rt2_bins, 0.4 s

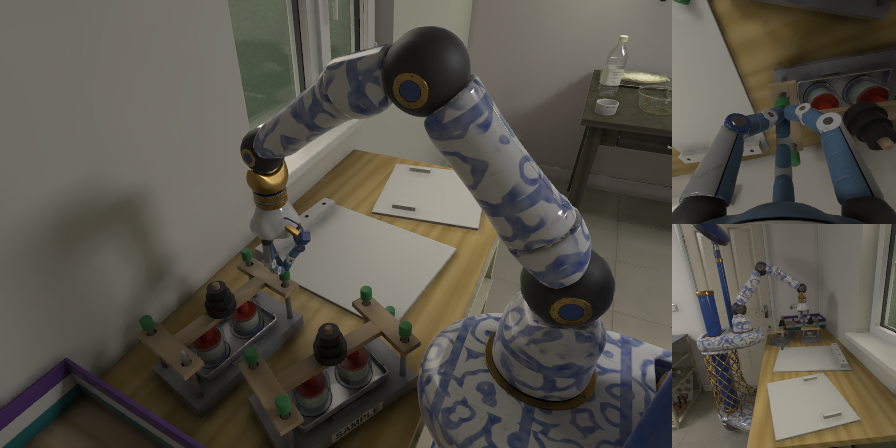R 541 -4 179, 1 0 -100, 77 64 0, 1, tips 0 -7 146, 9 3 146, -9 4 147. Base. Camera 106 519 744, 41 -71 -58, -88 -47 -5

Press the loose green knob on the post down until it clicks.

0 127 124 143 128 127 128 255 128 123 128 133 131 129 123 131 129 128 128 128
